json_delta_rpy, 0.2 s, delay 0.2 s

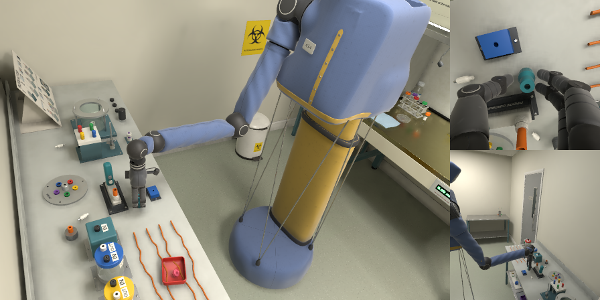R 841 -162 41, 1 2 -100, 39 92 2, 44, tips 0 -34 177, 15 33 178, -15 33 178. Base. Camera 1231 767 1137, -52 -58 -62, -81 57 14

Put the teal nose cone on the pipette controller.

{"arm": {"position": {"x": 0.6, "y": 0.2, "z": -2.4}, "grip": 0.30}}
